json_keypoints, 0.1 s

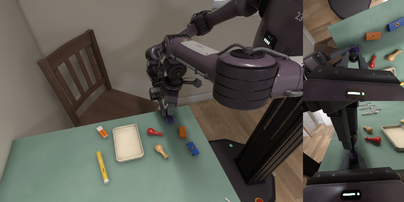R 429 -84 19, -11 88 -46, 99 12 -1, 24. L 424 -62 65, 0 0 -100, 32 95 0, 26. Camera 570 446 642, -9 -70 -71, -99 14 -1
{"right": {"points": [442.7, -190.2, 73.6, 407.3, -86.9, 19.1, 450.9, -81.7, 18.5]}, "left": {"points": [423.6, -62.3, 185.2, 431.3, -39.9, 65.3, 416.4, -83.7, 65.1]}}

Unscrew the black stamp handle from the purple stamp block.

{"right": {"points": [441.7, -189.8, 72.8, 418.1, -85.1, 18.2, 438.6, -82.6, 18.0]}, "left": {"points": [423.3, -62.4, 187.0, 428.4, -44.8, 67.0, 418.6, -80.8, 67.1]}}
